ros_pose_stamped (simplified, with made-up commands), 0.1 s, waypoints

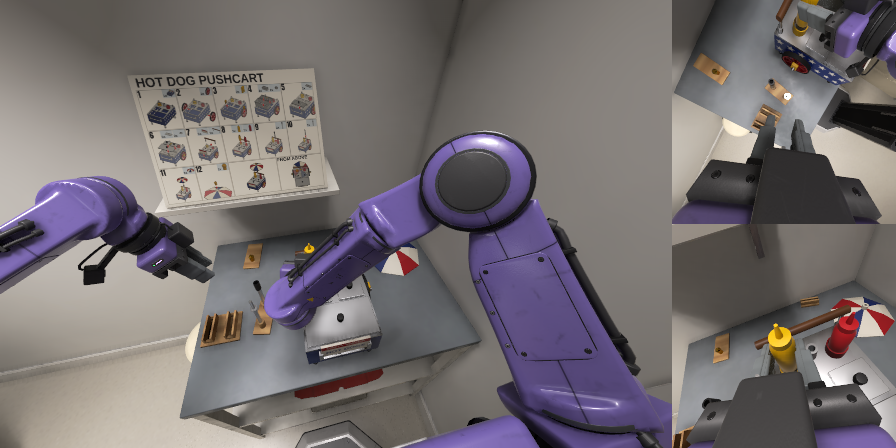R 517 -26 230, 84 -22 -50, -26 -97 0, 32. L 461 197 325, 11 -32 -94, -95 -32 0, 26. Base. Head -12 43. Camera 131 -17 715, 72 -15 -68, -21 -98 0
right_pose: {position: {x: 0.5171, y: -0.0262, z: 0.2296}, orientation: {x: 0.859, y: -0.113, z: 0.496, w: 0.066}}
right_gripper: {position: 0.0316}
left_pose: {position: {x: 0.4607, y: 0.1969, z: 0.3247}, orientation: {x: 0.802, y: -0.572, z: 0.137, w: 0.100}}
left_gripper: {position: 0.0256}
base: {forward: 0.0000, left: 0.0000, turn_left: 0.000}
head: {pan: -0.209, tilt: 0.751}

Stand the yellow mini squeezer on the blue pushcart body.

right_pose: {position: {x: 0.5151, y: -0.0265, z: 0.2245}, orientation: {x: 0.858, y: -0.120, z: 0.495, w: 0.070}}
right_gripper: {position: 0.0216}
left_pose: {position: {x: 0.4607, y: 0.1969, z: 0.3242}, orientation: {x: 0.801, y: -0.572, z: 0.142, w: 0.103}}
head: {pan: -0.216, tilt: 0.751}
